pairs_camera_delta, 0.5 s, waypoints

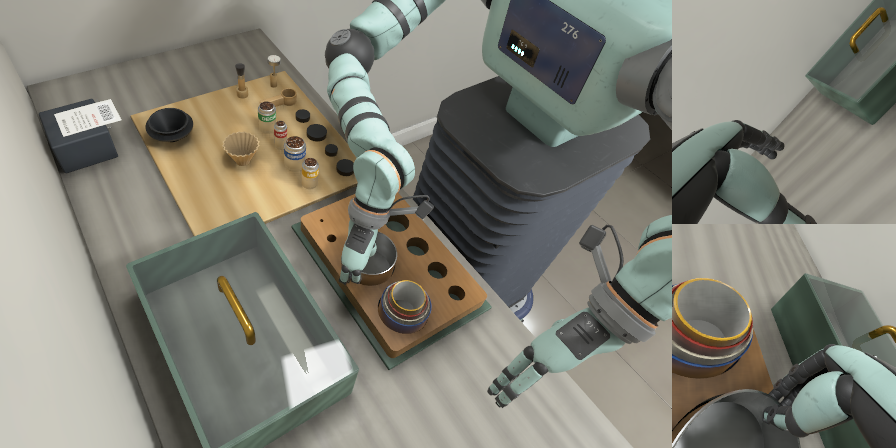R 36 85 830, 0 48 87, -48 77 -42, 1, tips 13 31 105, 18 46 105, 3 45 105. L 224 171 560, -8 61 79, 85 -38 37, 81, tips 13 10 103, 18 -89 104, 3 -89 105. Base. Camera 1529, 8 -61 -79

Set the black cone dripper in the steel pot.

R: position x=+0 y=-1 z=+0 grip=+15 thumb thumb_x=+0 thumb_y=-7 thumb_z=+0 index index_x=-1 index_y=+8 index_z=+0 middle middle_x=+0 middle_y=+7 middle_z=+0 | L: position x=+0 y=+0 z=+0 rotation rx=-0.1 ry=+0.0 rz=+0.0 | base forward=+0 left=+0 turn_left=+0.0
